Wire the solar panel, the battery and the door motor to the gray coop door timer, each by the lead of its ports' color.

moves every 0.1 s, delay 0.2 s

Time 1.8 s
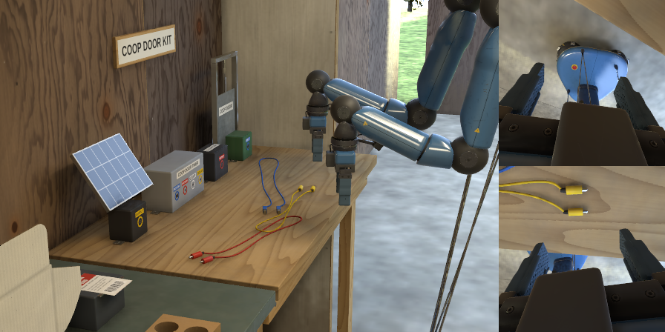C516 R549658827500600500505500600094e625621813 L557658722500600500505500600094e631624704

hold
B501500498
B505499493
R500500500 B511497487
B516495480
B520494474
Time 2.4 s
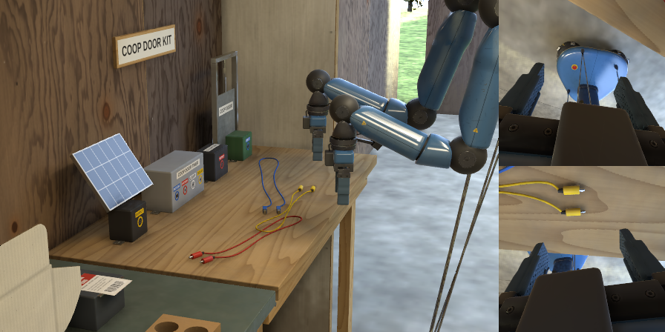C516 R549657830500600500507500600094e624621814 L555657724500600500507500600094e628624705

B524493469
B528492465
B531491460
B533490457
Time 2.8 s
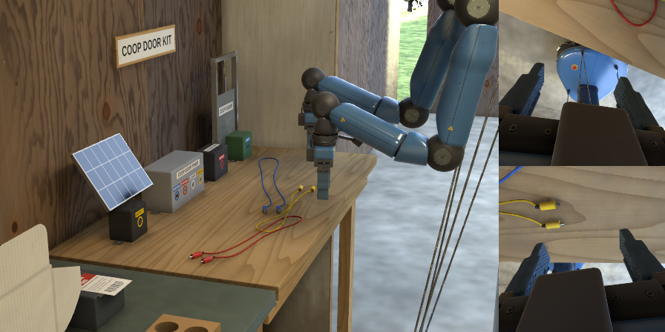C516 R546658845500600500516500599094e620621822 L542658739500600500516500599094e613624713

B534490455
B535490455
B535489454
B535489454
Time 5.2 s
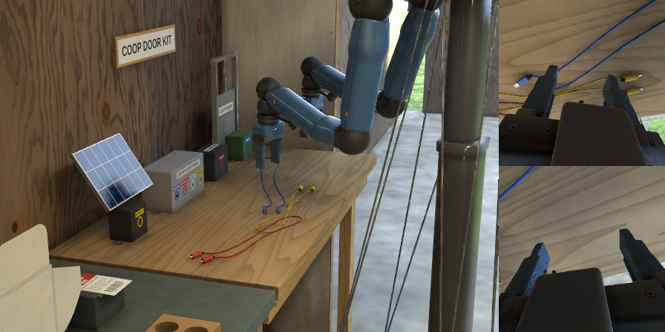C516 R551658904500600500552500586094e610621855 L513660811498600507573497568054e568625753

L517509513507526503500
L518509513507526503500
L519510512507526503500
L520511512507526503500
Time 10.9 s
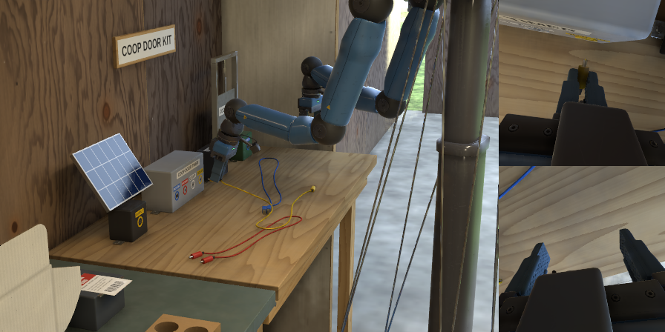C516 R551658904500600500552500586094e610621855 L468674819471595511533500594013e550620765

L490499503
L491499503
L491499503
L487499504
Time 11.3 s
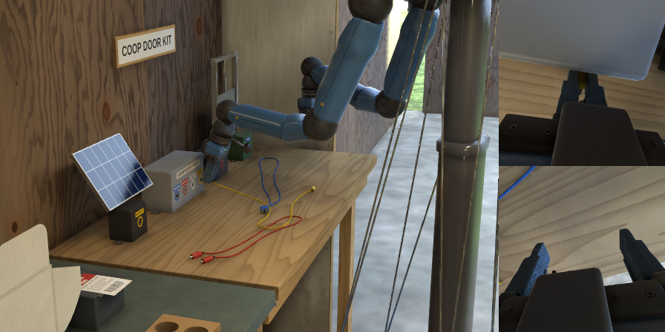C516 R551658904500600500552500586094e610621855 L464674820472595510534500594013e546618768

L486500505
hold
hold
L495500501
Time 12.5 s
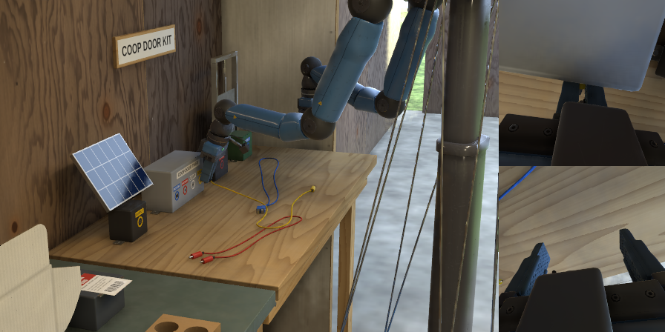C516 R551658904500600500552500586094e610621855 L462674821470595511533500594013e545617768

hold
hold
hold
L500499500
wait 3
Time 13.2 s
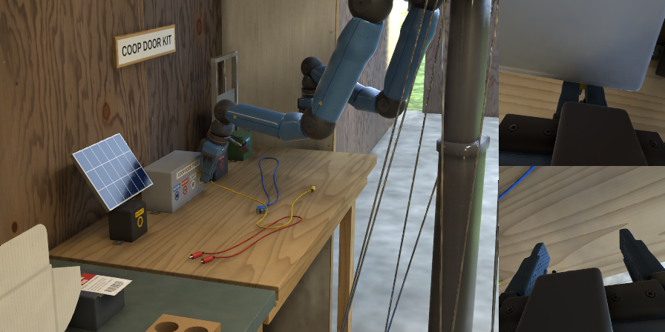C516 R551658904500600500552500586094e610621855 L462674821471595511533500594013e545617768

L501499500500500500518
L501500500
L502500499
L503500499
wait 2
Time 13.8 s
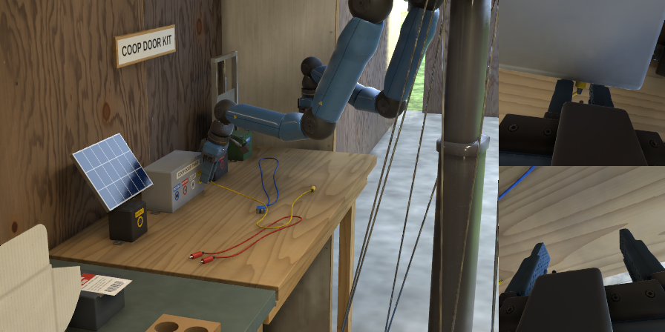C516 R551658904500600500552500586094e610621855 L463674821471595511533500594031e545617768

hold
hold
L499500500
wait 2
L504495498
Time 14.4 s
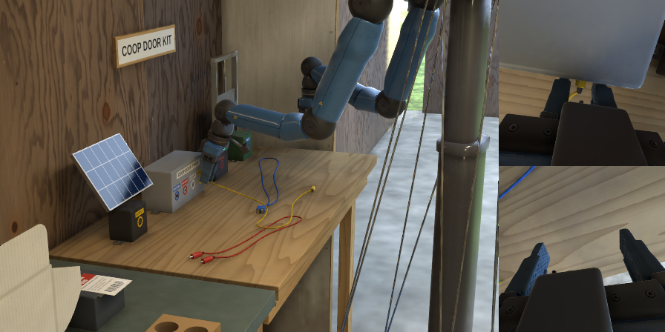C516 R551658904500600500552500586094e610621855 L463674821471595511533500594031e545617768

L509488497
L519484494
L530485490499501500500
L539490492499507499500
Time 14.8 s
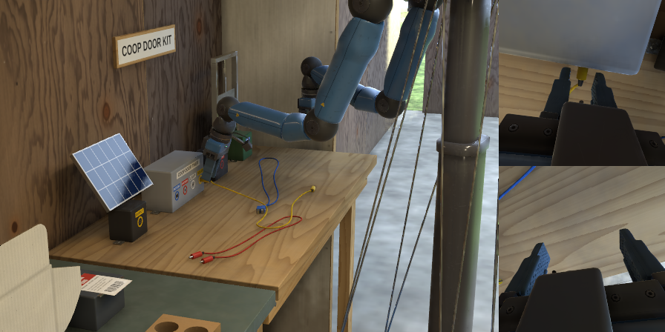C516 R551658904500600500552500586094e610621855 L467670819470595511533500594031e549619766

L544494497500516499500
L545498501500523500500
L544501505500526500500
L542502506500527500500
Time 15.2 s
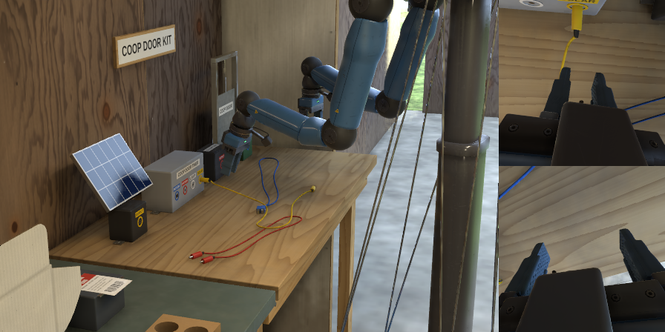C516 R551658904500600500552500586094e610621855 L485667817474595516553500585031e562623757

L542502506500527500500
L542502506500527499500
L542501506500527499500
L542501506500527500500
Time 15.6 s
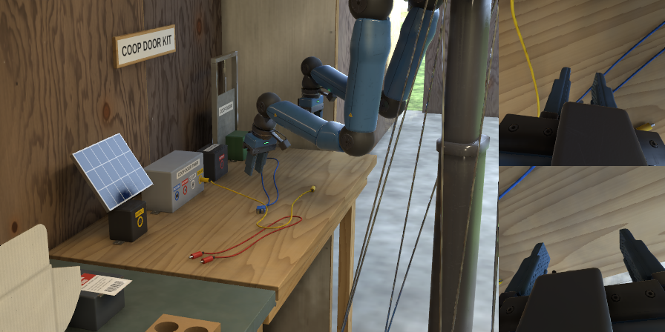C516 R551658904500600500552500586094e610621855 L504668820482595525583500556031e571625750

L542502505500527500500
L543502504500528499500
L544503505500528499500
L544506505501525500500
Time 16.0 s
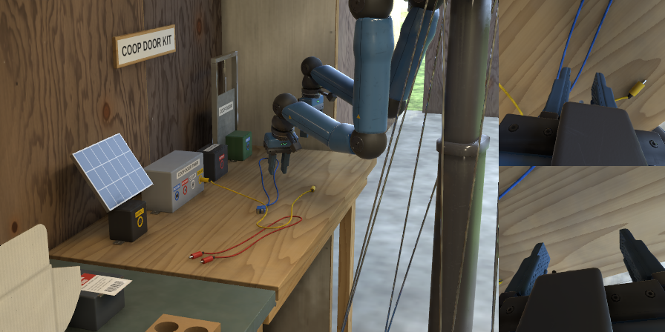C516 R551658904500600500552500586094e610621855 L523668822494595530599500517031e577625744

L544511504500521500500
L538514504500516499500
L529513503500511499500
L518509501500506499500
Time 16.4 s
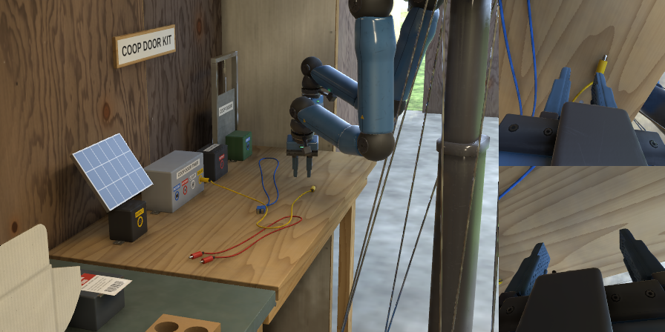C516 R551658904500600500552500586094e610621855 L542673823504595530599500484031e580624738

L507504500
hold
hold
L500500501
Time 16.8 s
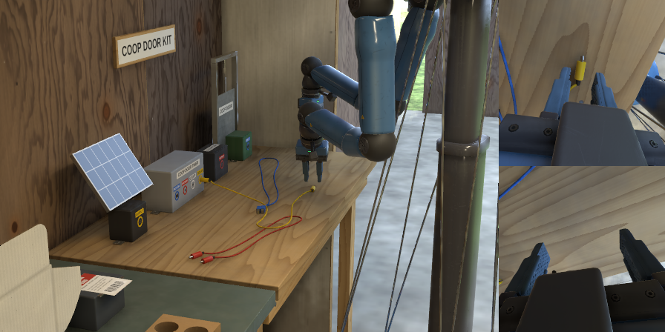C516 R551658904500600500552500586094e610621855 L546675824507595530598500479031e581624736

L500506501
L499512501
L499513501
L499511501501501501500
L500511500
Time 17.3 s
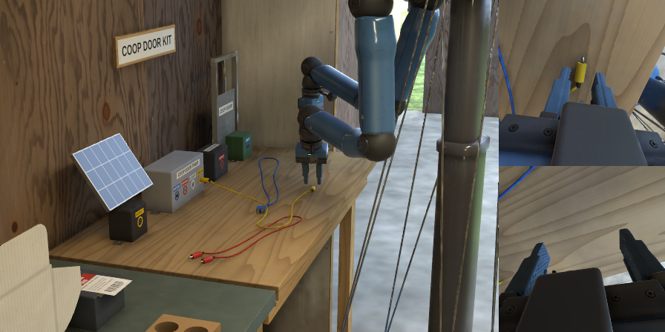C516 R551658904500600500552500586094e610621855 L546679824507595530598499479031e581624736

L500510500500500500500
L500505500
L500501500
hold
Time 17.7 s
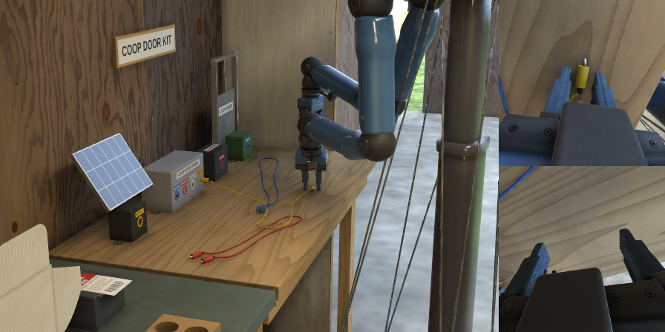C516 R551658904500600500552500586094e610621855 L546683824507595530598500478031e581624736

L500500500500500500470
hold
hold
hold
hold
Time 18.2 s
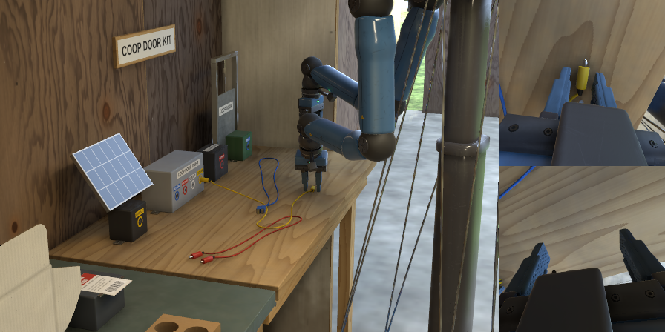C516 R551658904500600500552500586094e610621855 L546683824507595530598500478023e581624736

hold
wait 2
L500488499
L497477496500499500500
L487474487500496500500
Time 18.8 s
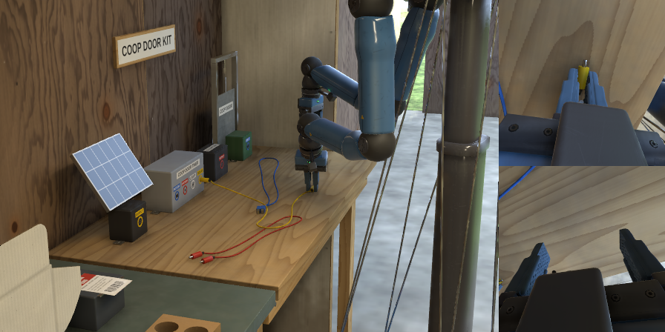C516 R551658904500600500552500586094e610621855 L546683824507595530598500478013e581624736

L475476478500492500500
L466485470500489500500
L462494464499488500500
L460498463499487500500
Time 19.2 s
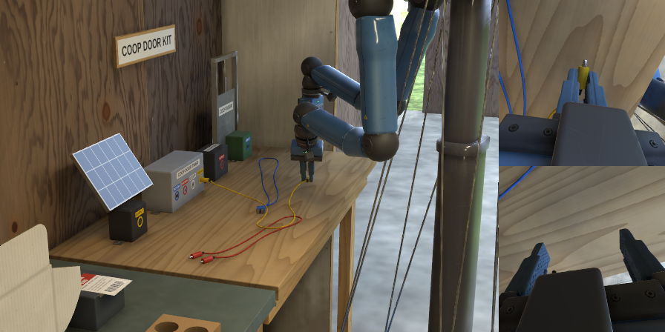C516 R551658904500600500552500586094e610621855 L538672817504595531599500487013e584624735

L459499463499487501500
L459499463499487501500
L459498463500487500500
L459498463500487500500
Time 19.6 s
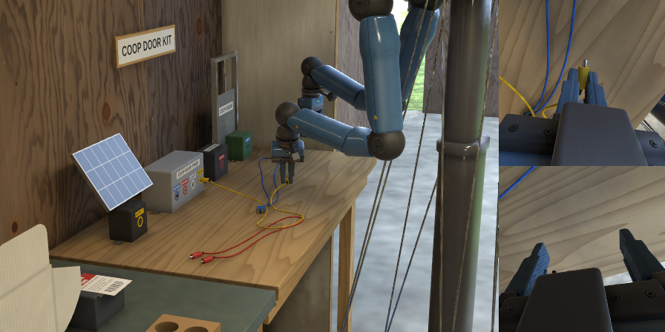C516 R551658904500600500552500586094e610621855 L520671801498595531600500506013e587624739

L459499462499487501500
L458499462499487501500
L459498463499487500500
L459498463499487500500
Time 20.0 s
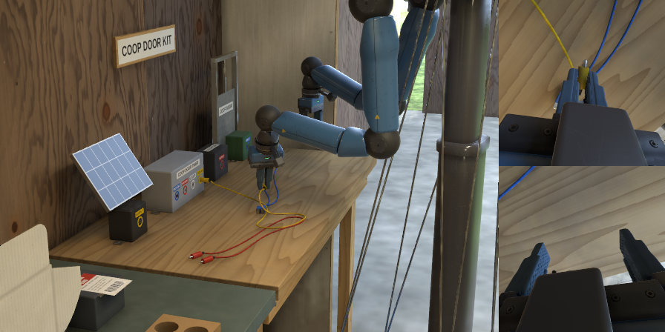C516 R551658904500600500552500586094e610621855 L502670785492595531597500525013e582625745

L459498462499487500500
L459498462499487500500
L459498462500488500500
L459498462500488501500
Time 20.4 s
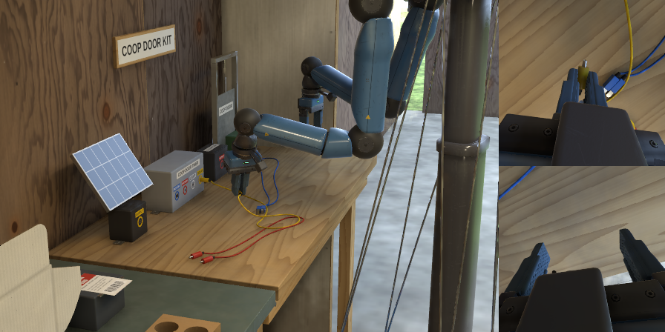C516 R551658904500600500552500586094e610621855 L484669769487595528590499544013e569625747

L459498463499487501500
L459498463499487500500
L460498462499487500500
L460497462499487500500
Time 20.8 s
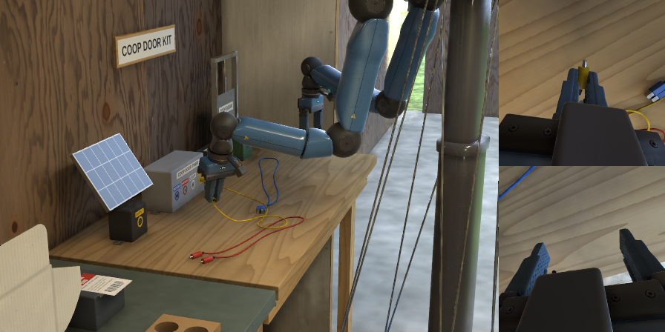C516 R551658904500600500552500586094e610621855 L466668752481595525580500560013e553622744

L462497465500488500500
L469498472500490501500
L479499480500493501500
L489498489
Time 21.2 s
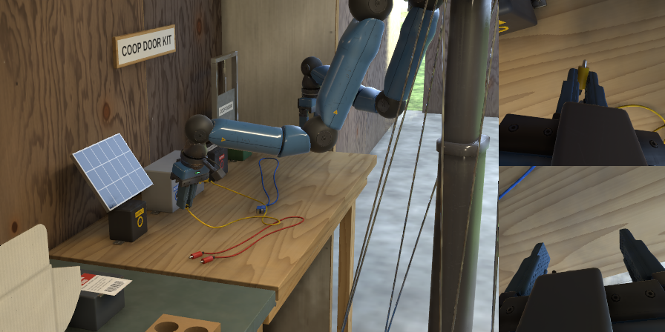C516 R551658904500600500552500586094e610621855 L448668737478595521567499574013e539617739

L497498497499499500500
hold
hold
hold
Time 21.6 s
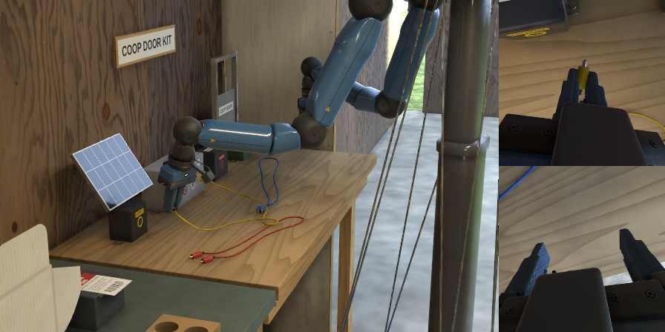C516 R551658904500600500552500586094e610621855 L444667733476595520564500577013e536616738

hold
L497502494500494500500
L493504487500487500500
L490505481500481500500
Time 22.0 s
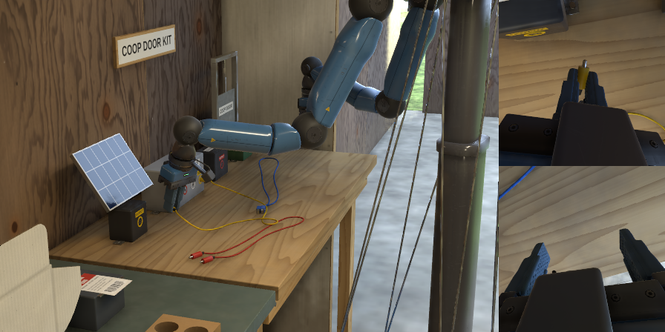C516 R551658904500600500552500586094e610621855 L444668732476595519561500579013e536616738

L488507478500478500500
L484511483500483501500
L481513490500491501500
L482509497500496500500
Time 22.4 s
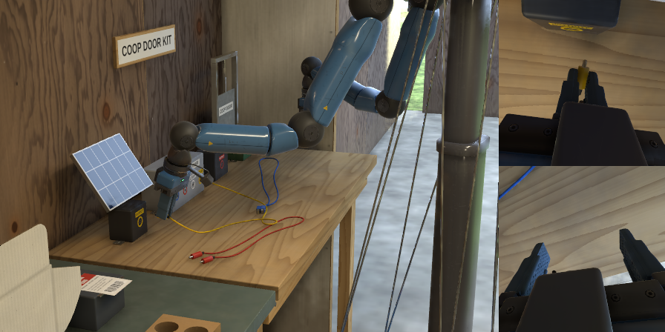C516 R551658904500600500552500586094e610621855 L438671724471595512537500593013e532614736

L485504502
L488501504
L490499504
L491498504
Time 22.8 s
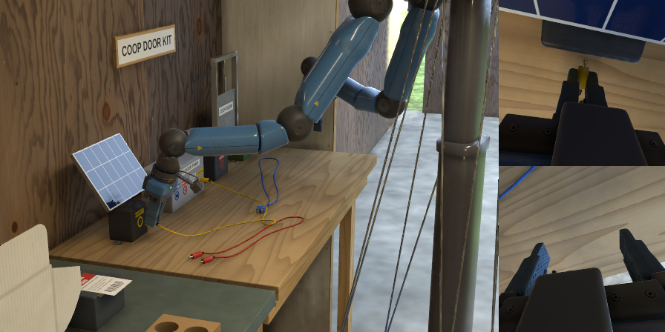C516 R551658904500600500552500586094e610621855 L431674724471595511533500594013e525610735

L490498503
L487499504
L486500504
L489500504
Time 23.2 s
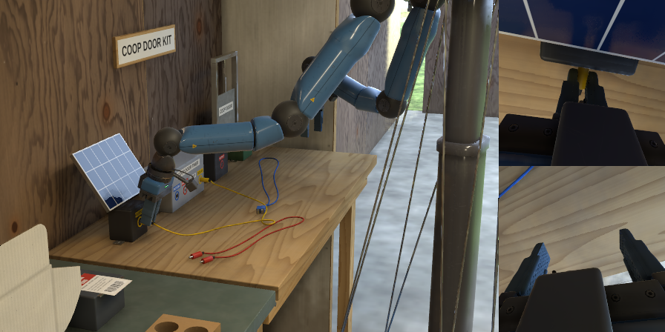C516 R551657904500600500552500586094e611621855 L428674725472595510533499594013e522607735

hold
L495500501
L498500500
L501500499
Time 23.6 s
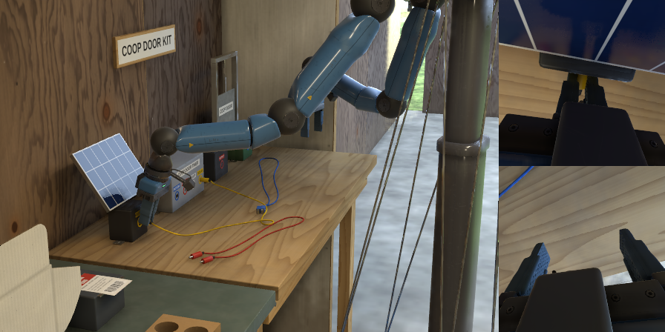C516 R551657904500600500552500586094e610621855 L428674725473596510533500594013e521606735

L502500499
L502500500
hold
hold
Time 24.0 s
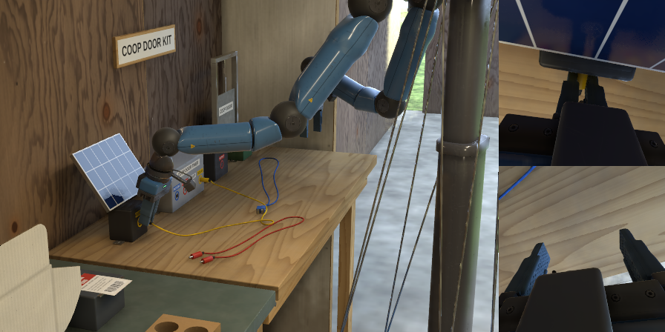C516 R551658904500600500552500585094e610621855 L428674725471595510533500594013e523608735

L502500500500500500517
hold
L501500500
hold
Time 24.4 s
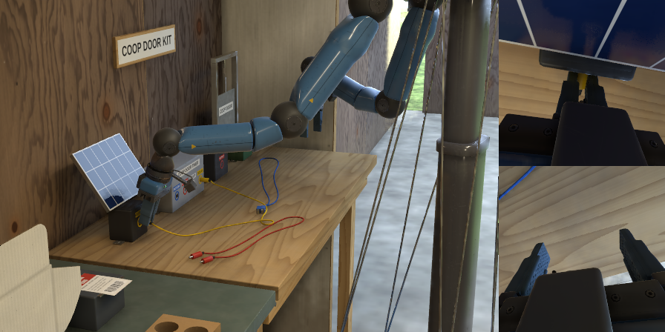C516 R551658904500600500552500585094e610621855 L428674725471595510533500594021e523608735

L500499500
hold
hold
hold
hold
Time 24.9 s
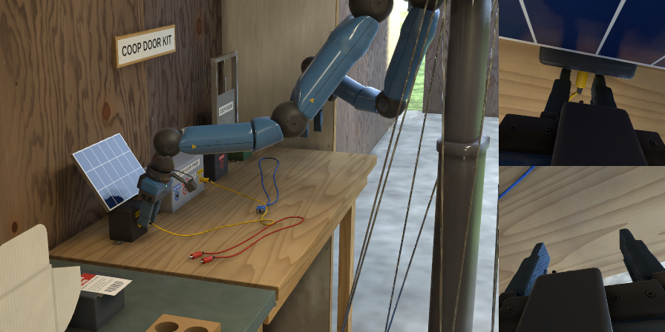C516 R551658904500600500552500586094e610621855 L428674725471595510533500594030e523608735

L499499500
L502495499
L508489497
L518485494
